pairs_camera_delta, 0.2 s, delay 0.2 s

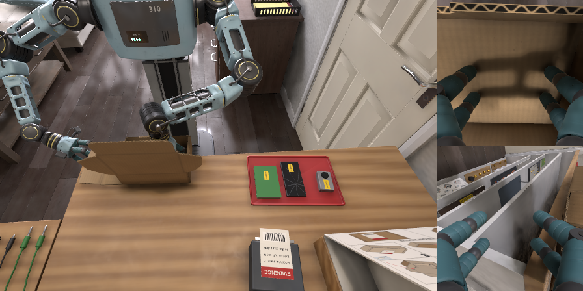R -483 46 877, 86 41 31, 49 -46 -74, 51, tips 19 -34 131, 19 34 131, -19 34 131, -19 -34 131. L -180 58 789, 0 61 79, 100 -4 3, 76, tips 19 46 131, 19 -46 131, -19 -46 131, -19 46 131. Base. Camera 1478, 0 -61 -79

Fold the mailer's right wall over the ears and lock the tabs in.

R: position x=+46 y=-35 z=-52 rotation rx=-3.6 ry=+6.0 rz=-9.4 grip=+1 thumb thumb_x=+0 thumb_y=+0 thumb_z=+0 index index_x=+0 index_y=+0 index_z=+0 ring ring_x=+0 ring_y=+0 ring_z=+0 | L: position x=+1 y=+6 z=+10 rotation rx=+0.1 ry=+0.3 rz=+0.3 grip=-4 thumb thumb_x=+0 thumb_y=-3 thumb_z=+0 index index_x=+0 index_y=+1 index_z=+0 middle middle_x=+0 middle_y=+2 middle_z=+0 ring ring_x=+0 ring_y=-3 ring_z=+0 | base forward=+0 left=+0 turn_left=+0.0
